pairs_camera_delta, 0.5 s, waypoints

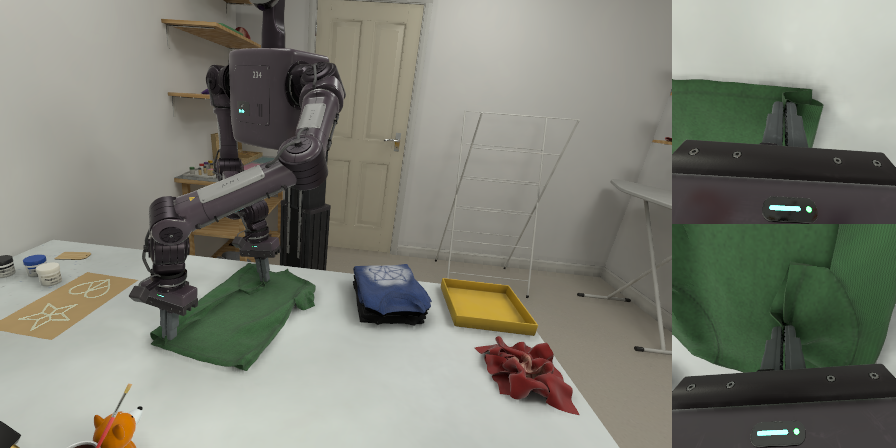R -215 159 1035, 9 95 30, -95 0 30, 3. L -375 244 772, -14 94 31, -95 -22 23, 3. Base. Camera 548, 7 -94 -34

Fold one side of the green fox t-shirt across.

R: position x=+4 y=+2 z=-1 rotation rx=+0.0 ry=+0.0 rz=+0.0 grip=-3 | L: position x=+13 y=+2 z=-3 rotation rx=-1.0 ry=+1.0 rz=-2.9 grip=+3 | base forward=+0 left=+0 turn_left=+0.0
